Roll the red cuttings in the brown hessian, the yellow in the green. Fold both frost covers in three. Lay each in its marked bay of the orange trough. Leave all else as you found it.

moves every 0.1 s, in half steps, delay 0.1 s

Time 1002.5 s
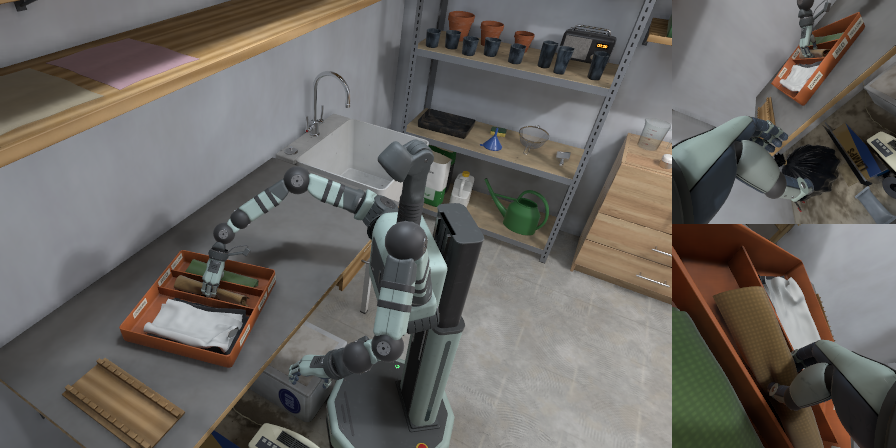C539 R410793519481598503486500401011t513530603i517554605m503553605r489550602e477711570 L495755414490599503594510467060t512497604i518425605m503424605r489424602e547665442

Rt500499500i500499500m500500499r500502500
Rt500495501i500501500m500502500r500505500
Rt499494501m500503501r500506500
Rt499493501i500503501m500504501r500506500
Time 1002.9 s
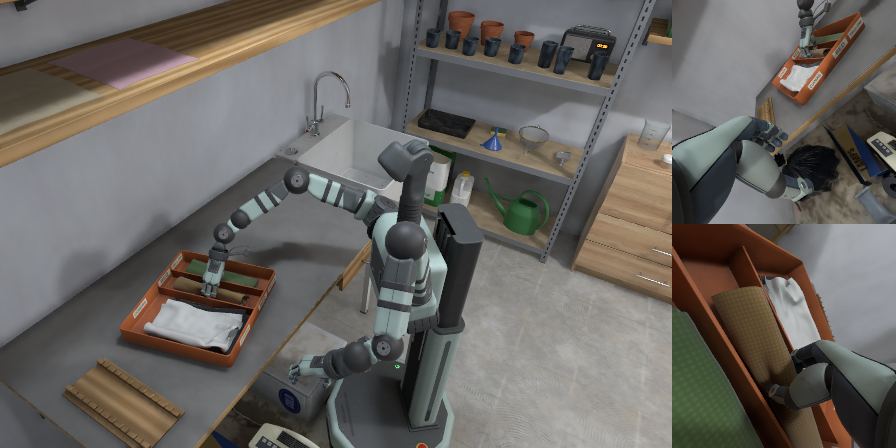C539 R410793519481598503486500401015t513527604i517555605m503554605r489553602e477711570 L495755414490599503594510467060t512497604i518425605m503424605r489424602e546665442

R503500500499498501500
Rt500496500i500503500m500503500r500503500
hold
Rr500502500
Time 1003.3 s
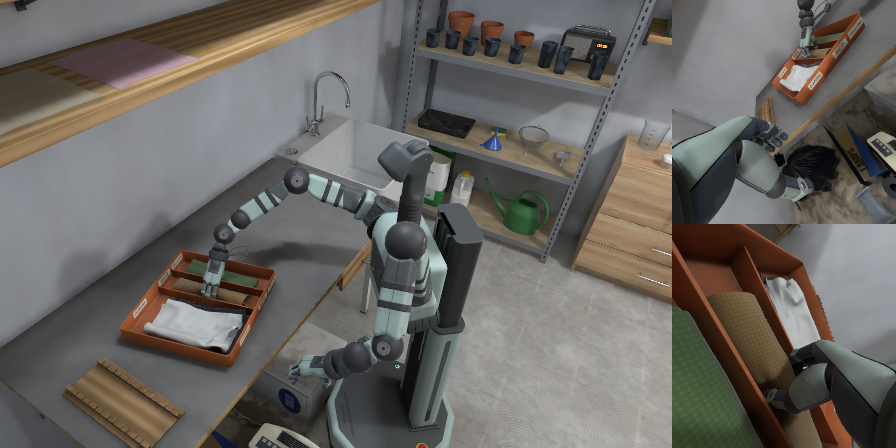C539 R410793519481598502487500401025t512520605i517558605m503558605r489558602e477712570 L495755414490599503594510467060t512497604i518425605m503424605r489424602e546665442

Rt500498500i500502500m500503500r500502500
Rt500498500i500502500m500504500r500503500
R501498499t500497500i500503500m500505500
Rm500505500
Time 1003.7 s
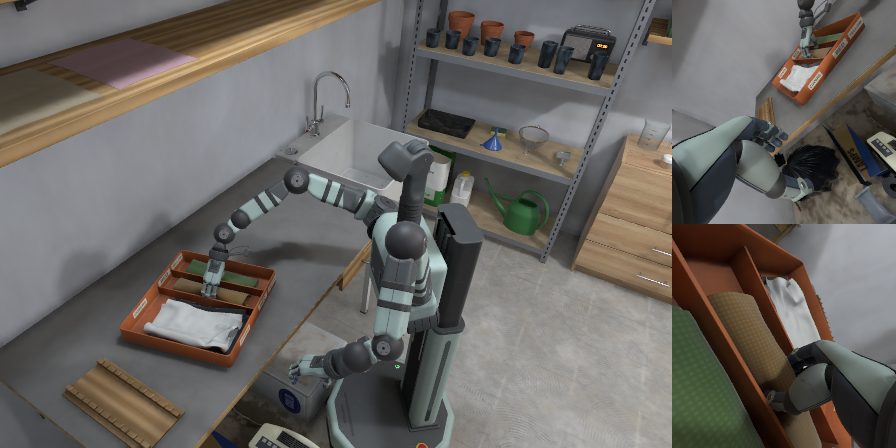C539 R410793519481598502486499401029t512518605i517560605m503559605r489561602e477712570 L495755414490599503594510467060t512497604i518425605m503424605r489424602e546665442

Rm500505500
Rt500497500i500502500m500507500r500502500
R501494499m500508500
R503490497t500495500i500502500m500510501r500503500
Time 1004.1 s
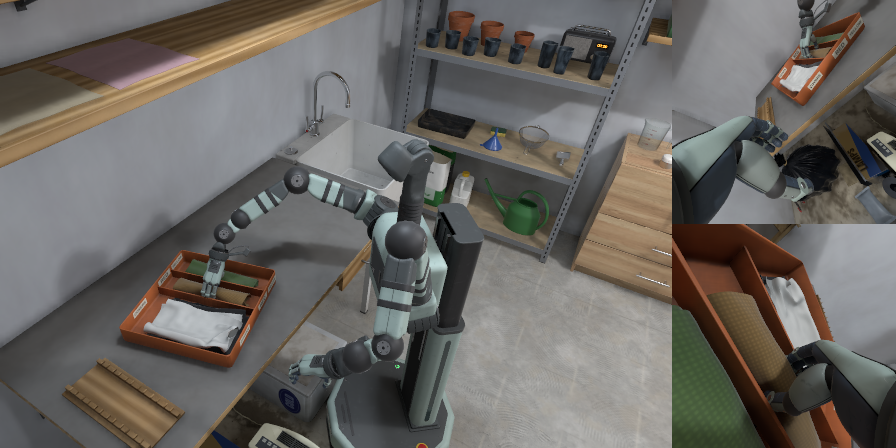C539 R410793519481598502486499401030t512518604i517562605m504559604r489562602e477712570 L495755414490599503594510467060t512497604i518425605m503424605r489424602e546665442

R503488497t500494500m500510501
R503486497t500494500i500502500m500511501
R501486496t501493500m500511501
R501486496t501494500i500502500m500511501r501502500
